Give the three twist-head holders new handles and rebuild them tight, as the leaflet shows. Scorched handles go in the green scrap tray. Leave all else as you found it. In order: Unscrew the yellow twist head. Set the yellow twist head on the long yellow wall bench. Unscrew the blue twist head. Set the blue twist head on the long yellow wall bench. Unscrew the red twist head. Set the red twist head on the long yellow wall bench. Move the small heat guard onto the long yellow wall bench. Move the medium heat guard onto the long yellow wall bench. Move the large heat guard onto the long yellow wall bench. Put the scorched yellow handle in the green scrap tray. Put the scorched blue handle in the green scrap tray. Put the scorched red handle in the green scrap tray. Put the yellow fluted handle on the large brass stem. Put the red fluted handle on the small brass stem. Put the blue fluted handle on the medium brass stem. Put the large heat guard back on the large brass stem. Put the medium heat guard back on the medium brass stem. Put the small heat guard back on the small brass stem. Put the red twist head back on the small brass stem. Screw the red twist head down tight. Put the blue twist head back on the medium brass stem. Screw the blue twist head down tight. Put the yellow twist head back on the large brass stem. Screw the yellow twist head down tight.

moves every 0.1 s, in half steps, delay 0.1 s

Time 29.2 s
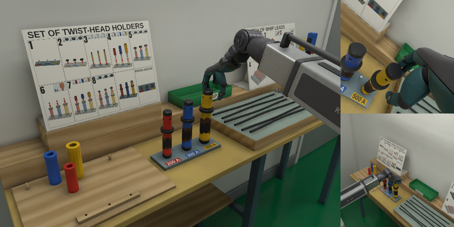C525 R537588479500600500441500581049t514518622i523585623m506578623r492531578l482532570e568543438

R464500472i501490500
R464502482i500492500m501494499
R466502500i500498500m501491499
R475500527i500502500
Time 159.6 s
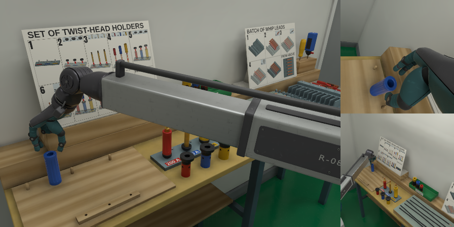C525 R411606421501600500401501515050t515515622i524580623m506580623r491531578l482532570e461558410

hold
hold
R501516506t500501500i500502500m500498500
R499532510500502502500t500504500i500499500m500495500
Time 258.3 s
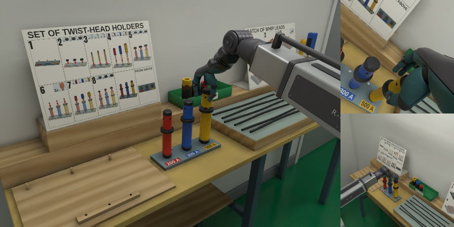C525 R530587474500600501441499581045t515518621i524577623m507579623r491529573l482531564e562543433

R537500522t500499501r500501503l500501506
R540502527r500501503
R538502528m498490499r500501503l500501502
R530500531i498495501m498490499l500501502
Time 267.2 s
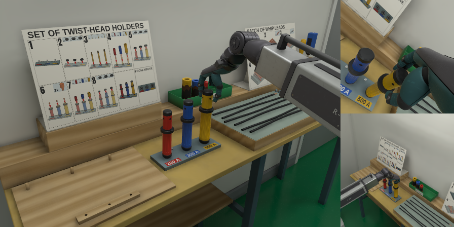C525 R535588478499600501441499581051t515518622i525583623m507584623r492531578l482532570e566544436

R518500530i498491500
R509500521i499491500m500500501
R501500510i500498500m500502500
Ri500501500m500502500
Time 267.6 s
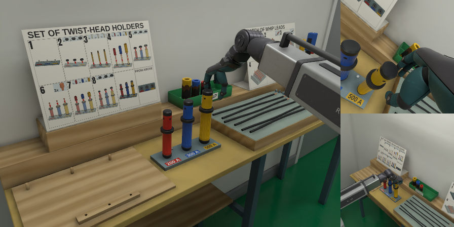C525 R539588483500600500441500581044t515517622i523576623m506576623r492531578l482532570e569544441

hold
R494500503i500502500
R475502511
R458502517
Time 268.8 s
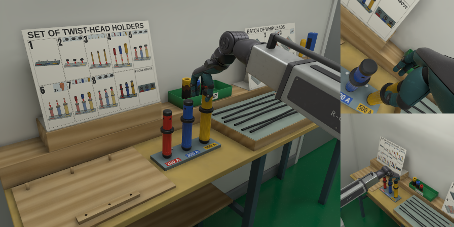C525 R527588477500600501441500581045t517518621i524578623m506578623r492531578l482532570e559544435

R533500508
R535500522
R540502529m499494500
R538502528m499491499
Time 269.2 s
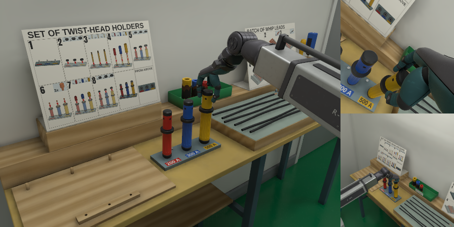C525 R533588476500600501441499581049t516517621i524578623m507585623r492531578l482532570e564544434

R530502531i499495500m499491499
R514502532i498492501m500497500
R484500532i499492500m500501500
R459500525i500498500
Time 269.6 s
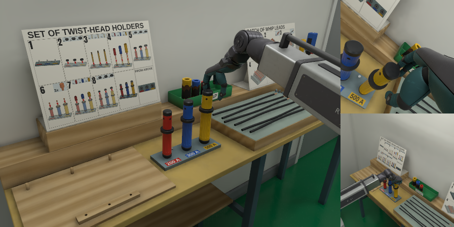C525 R539588483500600500441500581045t515517621i524578623m506576623r492531578l482532570e567544442

R454500506i500501500m500502500
R464500488
R465502480t504503500
R463502476t508505500
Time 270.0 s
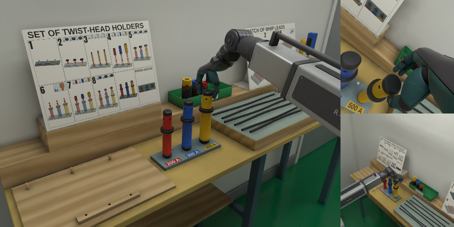C525 R532588484501600500441500581050t508513622i524577623m506578623r492531578l482532570e562544442

R475502465t509508499
R494502454t506508499
R518500464t501502500
R530500484t498499500
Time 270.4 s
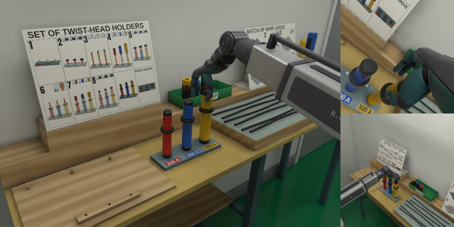C525 R527589477500600501441500581045t517518622i523578623m506578623r492531578l482532570e559544435

R535500508
R535502522
R538502530m498494499
R538500528m498490499
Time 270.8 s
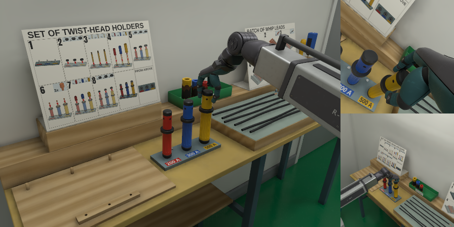C525 R534589477500600501441499581050t515518622i524580623m507585624r492531578l482532570e565544436

R530500531m499490499
R514500532i498491500m500496500
R486502532i499492500m500501500
R461502525i500498500
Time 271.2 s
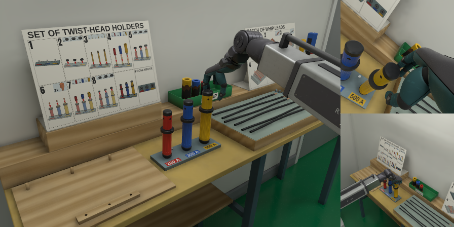C525 R539588482500600500441500581045t515517622i524579623m506575623r492531578l482532570e568544440

R455500508i500501500m500502500
R462500489
R465500478
R465500476t508506500
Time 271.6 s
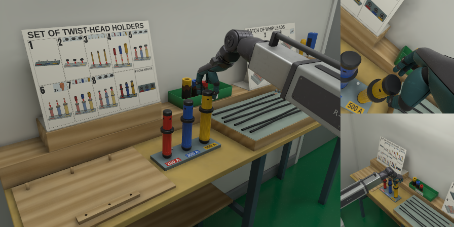C525 R531589483501600500441500581051t509512622i523578623m506578623r492531578l482532570e560544441

R475502465t508508499
R495502456t505508499
R518500464t501502499
R530500484t499499500
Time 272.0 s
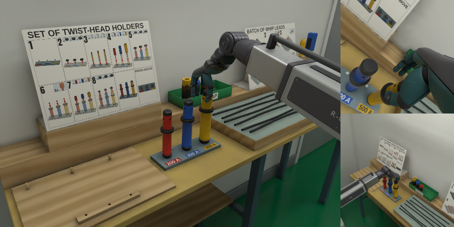C525 R528589476500600501441500581044t517519622i523578623m506578623r492531578l482532570e560544433

R535500508t498498500
R535502522m500499500
R540502527
R538500528m499491499
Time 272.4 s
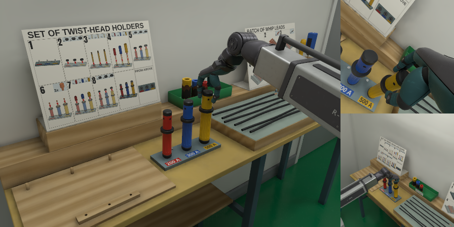C525 R533589476500600501441499581049t516518622i524578623m507585623r492531578l482532570e564544434

R530500533m499491499
R518500532i498491500
R509500521i499492500m499500500
Ri500498500m500502500
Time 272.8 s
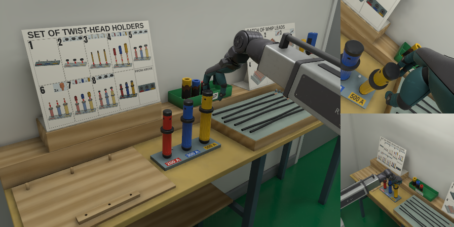C525 R539589483500600500441500581045t515517622i524577623m506576623r492531578l482532570e568544441

Ri500501500
hold
R495500505
R477502513i500501500
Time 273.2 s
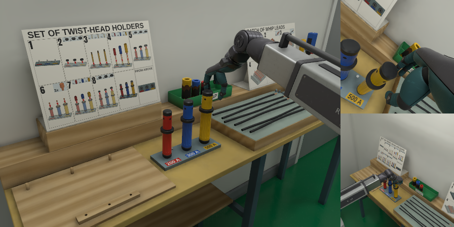C525 R539589483500600500441500581045t515517622i524577623m506578623r492531578l482532570e568544441

R458502519
R454502506
R468500488
R487500475
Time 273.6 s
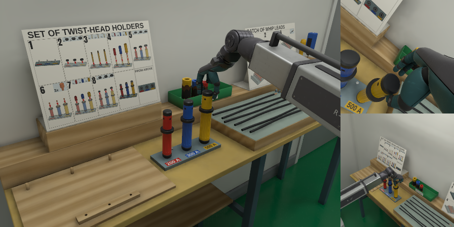C525 R532589484501600500441500581050t508513622i524578623m506578623r492531578l482532570e562544442

R501502476t508505500
R504500483t509505500
R503500494t504503500
Rt499500500
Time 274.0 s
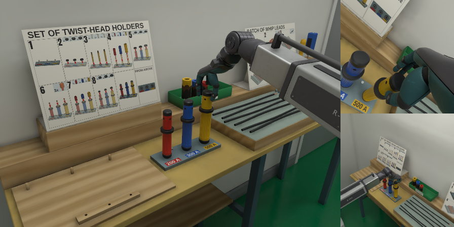C525 R532589481500600501441500581045t517518622i524578623m506578623r492531578l482532570e562544439

Rt498499500
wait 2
Rt500503500i500497500m500497500
Rt500505500i500495500m500496500
Ri500495500m500496500
Rt500504500i500495500m500496500
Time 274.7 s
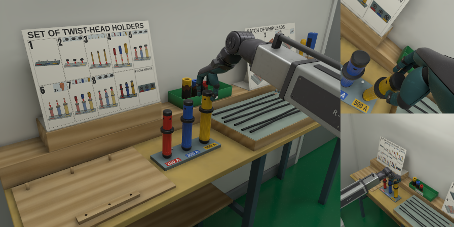C525 R532589481500600500441500581041t515520622i524575623m506575623r492531578l482532570e562544438

Rt500499500i500495500m500496500
Ri500495500m500496500
Ri500495500m500496500
Ri500495500m500496500
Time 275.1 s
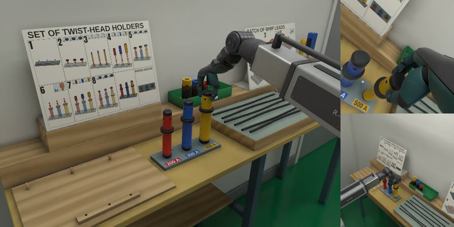C525 R532589481500600500441500581035t515520622i524569623m506570623r492531578l482532570e562544438

Rt500502500i500499500m501500500
Rt501518496i499492498m500493498r500500497l501500499
Rt503533488i498484495m499486494r500499496l502499496
Rt504540482i497478493m499480491r500499496
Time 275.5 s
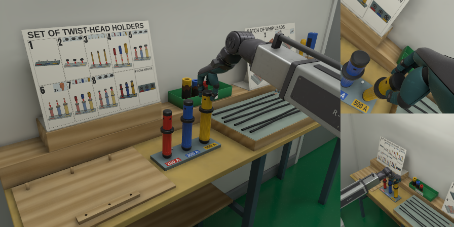C525 R532589481500600500441500581032t515521622i524567623m506569623r492531578l482532570e562544439

R500500502500514500500r500499496l502499496
R500498502500540500500t503539482i497478493m500479491r500499496l502499496
R500498504500560500500t504539482r500499496l501499496
R502498504500566500500i496480494r500499496l501499496
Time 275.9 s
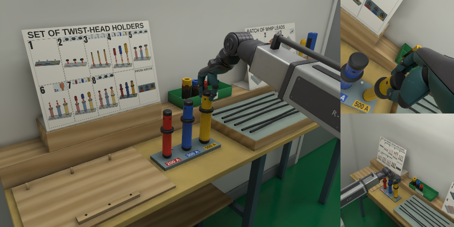C525 R532589480500600500452500588028t514524622i525564622m507568622r492530573l483531565e560545436

R502498504500566498500t509540481r500499496l501500497
R504498503500568498500t511540481m496477490r500499496l501500497
R504498503500568498500t513540481r500499496
R506500501500568498500t514540481r500499496l500500498
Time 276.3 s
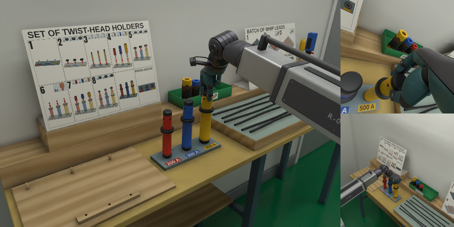C525 R532589481500600500498500600027t509524622i524563623m508569623r492529569l484530560e550544433

R508498501500554498500
R500498502500476500500t520539481r500500497l500501499
hold
R504498500t522540480r500501498
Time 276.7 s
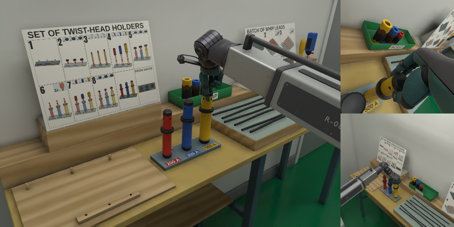C525 R531589481500600500519500598026t505524621i524562622m503568623r492528566l483530557e544544433

Ri496480493m503479490r500501498
hold
Rt510522493i497489497m501489496r500500499
R498498502t499500500i499500500m498499500r500499500
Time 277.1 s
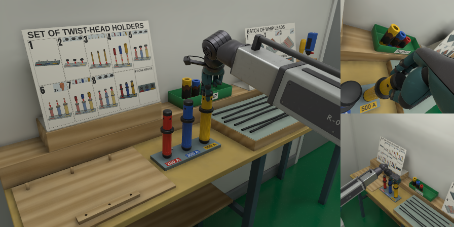C525 R532589481500600501511499599027t510524622i526564623m505569623r492529565l483531557e547545433

R498496502t499499500i499500500m499500500
Ri499501500m499500500
Rt501500500m499500500
Ri500501500m499501500
R498484500t501497499i500505500m499505499r500500501l500500501
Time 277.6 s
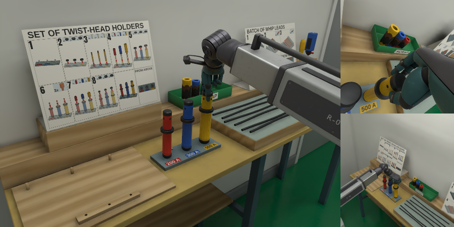C525 R532589481500600501511499599032t508521622i525566623m503570623r493528565l483531557e547544433

R498456500t504495500i499511500m501509499r499500503l500500502
R503426496t505493500i499512500m502511500r499502507l499500508
R512404486t504493500i499512500m503511500r499502507l499500506
R524400469t502494500i500508500r500501505l500501509
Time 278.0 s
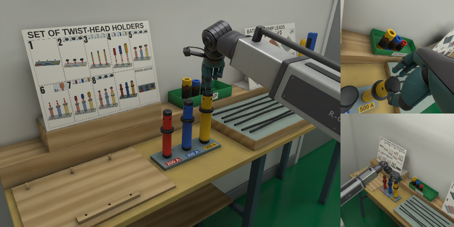C525 R532580481500600501511499599046t512516622i524576623m503579623r492528569l483531560e546537433

R538412447t501496500m502503500r500501503l500501506
R543432442i500502500m501500500r500501503l500501502
R536452451498500498500t501500500m501499500r500501503l500501502
R522472469l500501502
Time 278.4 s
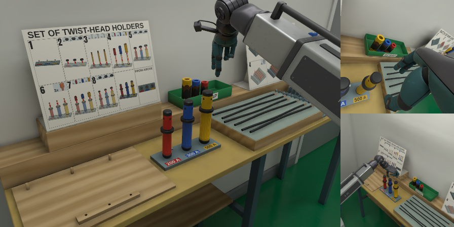C525 R539561471499600501511499599059t514511622i524584623m506585623r492530575l482531567e553522424

Rl500501503
hold
hold
R500500502l500500501
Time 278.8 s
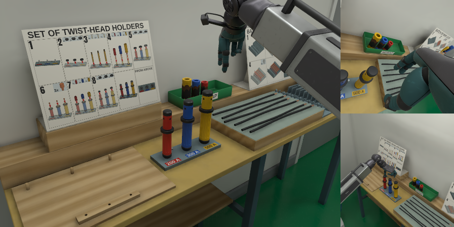C525 R542558467500600500511500599058t515511622i524584623m506585623r492531578l482532570e555519421

hold
hold
hold
hold
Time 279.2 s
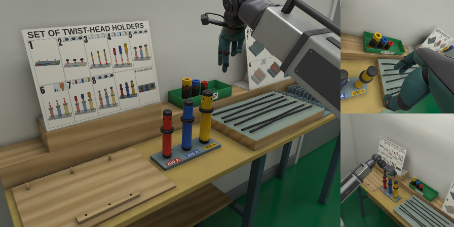C525 R542558467500600500511500599058t515511622i524584623m506585623r492531578l482532570e555519421

hold
hold
hold
hold
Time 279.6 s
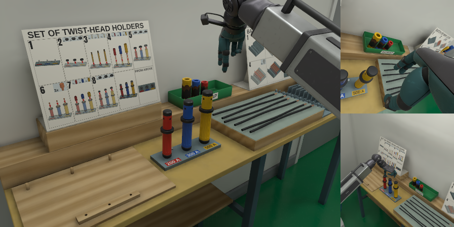C525 R542558467500600500511500599058t515511622i524584623m506585623r492531578l482532570e555519421

done
